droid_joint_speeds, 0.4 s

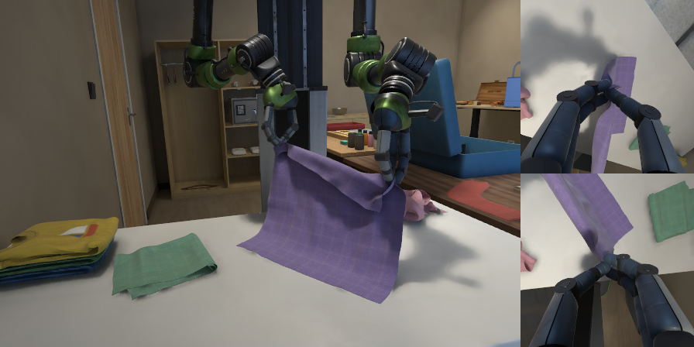R joints -41 -26 126 26 -76 103, 292 -22 1027, 32 -3 -95, 33 -93 14, 0, tips 0 -4 144, 12 3 146, -12 3 146. L joints 5 -9 104 33 -57 126, 497 201 986, 18 -2 -98, 78 -61 16, 0, tips 0 5 145, 12 -3 146, -12 -5 147. Torso joints 838. Base. Camera 1127 37 1149, -96 -13 -24, -12 99 -4

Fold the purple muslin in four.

[-0.24, 0.07, -0.20, 0.06, 0.05, 0.03, 1.00, 0.000, 0.000, 0.000, 0.000, 0.000, 0.000, 0.000, 0.000, 0.000, 0.18, -0.08, -0.07, 0.08, -0.05, -0.21, 1.00, 0.000, 0.000, 0.000, 0.000, 0.000, 0.000, 0.000, 0.000, 0.000, 0.000, 0.000, 0.000, 0.000]
